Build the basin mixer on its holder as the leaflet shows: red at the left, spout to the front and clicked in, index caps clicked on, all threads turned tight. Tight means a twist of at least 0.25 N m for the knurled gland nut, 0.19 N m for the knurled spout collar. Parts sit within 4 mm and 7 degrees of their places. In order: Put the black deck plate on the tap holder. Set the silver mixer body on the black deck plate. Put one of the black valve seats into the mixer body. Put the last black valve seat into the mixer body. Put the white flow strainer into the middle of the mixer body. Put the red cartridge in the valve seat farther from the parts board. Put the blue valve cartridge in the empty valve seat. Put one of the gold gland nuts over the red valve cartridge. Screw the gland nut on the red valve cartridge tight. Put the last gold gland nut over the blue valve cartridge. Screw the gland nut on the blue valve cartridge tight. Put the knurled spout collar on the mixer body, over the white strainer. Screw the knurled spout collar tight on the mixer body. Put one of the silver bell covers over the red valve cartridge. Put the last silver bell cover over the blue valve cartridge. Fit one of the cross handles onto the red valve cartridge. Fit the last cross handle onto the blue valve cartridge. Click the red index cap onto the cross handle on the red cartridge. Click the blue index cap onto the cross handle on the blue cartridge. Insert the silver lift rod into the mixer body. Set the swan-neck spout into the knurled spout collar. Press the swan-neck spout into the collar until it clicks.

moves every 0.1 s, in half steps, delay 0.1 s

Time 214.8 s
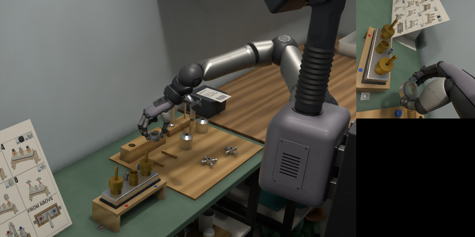C527 R499689594500600500404500472028t513518604i520559605m505559605r492536547e588632631

R458462389500450500500e419490470
R462480400500452500500
R468498412499454502500
R472526426499462502500
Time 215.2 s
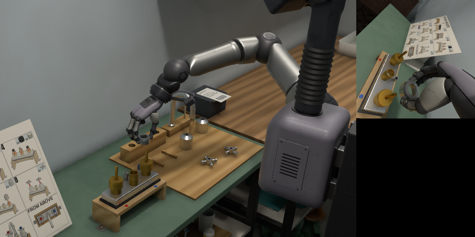C527 R492683577500600500416501446028t513518604i520559605m505559605r492536547e575630627

R478556438
R485574455
R491578472e468534489
R497558485
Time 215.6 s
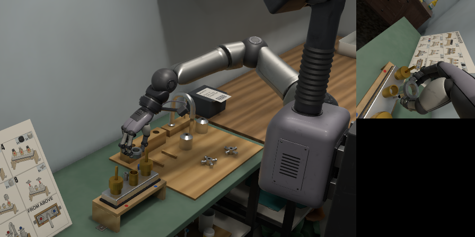C527 R488689567500600500425500433028t513518604i520559605m505559605r492536547e566633623

R501536493
R501516496500500500500
hold
hold
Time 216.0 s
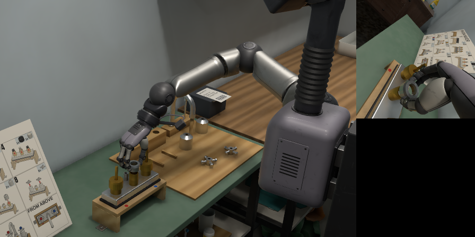C527 R487697566500600500426500433028t513518604i520559605m505559605r492536547e563636623

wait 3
R503502497
R503506497
R503514497
R503518497
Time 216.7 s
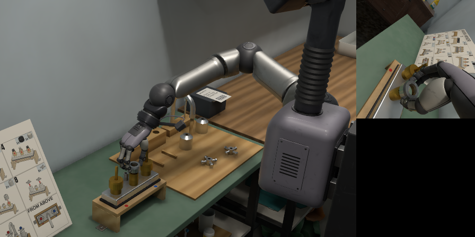C527 R488698565500600500426500433028t513518604i520559605m505559605r492536547e563636623

R501518496
R500514497
hold
hold
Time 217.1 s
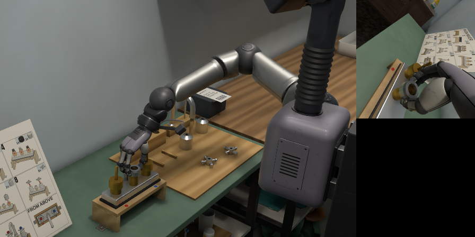C527 R488700565500600500426500433028t513518604i520559605m505559605r492536547e563637623

R501498498
hold
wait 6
R501500498t502517496i499491497m500492497
R501504498500504500500
